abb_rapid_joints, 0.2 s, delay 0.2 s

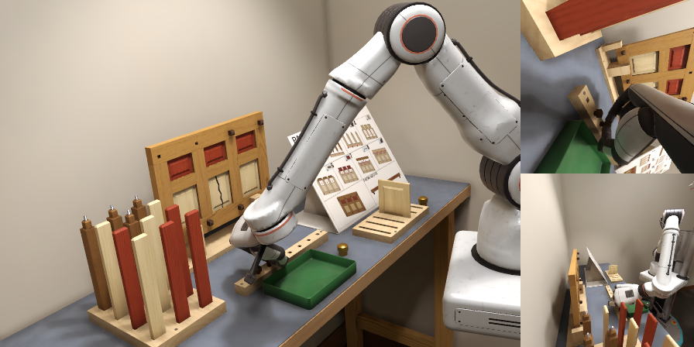R joints -29 31 113 -92 71 67, 586 49 36, -13 -64 -76, 95 -30 9, 0, tips 25 52 154, 26 81 156, 9 64 89, -14 61 79, -31 60 72. Torso joints 471. Base. Camera 99 1050 610, 42 -85 -30, -91 -41 -11
MoveAbsJ [-29.0,30.7,113.1,-91.7,71.4,67.1], vmax, fine, tool0;
g_MoveTo 0.0;
Set_thumb [25.1,52.3,154.2];
Set_index [25.7,81.3,156.1];
Set_middle [9.1,64.0,88.6];
Set_ring [-14.2,61.2,79.3];
Set_little [-31.2,59.8,71.9];
Set_torso [471.5];
Set_base [0.0,0.0,0.0];

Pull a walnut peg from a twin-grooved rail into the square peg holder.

MoveAbsJ [-29.0,31.1,113.1,-91.9,71.2,67.6], vmax, fine, tool0;
Set_thumb [26.3,59.1,151.7];
Set_index [26.6,75.2,153.0];
Set_middle [9.0,64.0,88.6];
Set_ring [-14.4,61.6,79.0];
Set_little [-30.4,59.1,72.7];
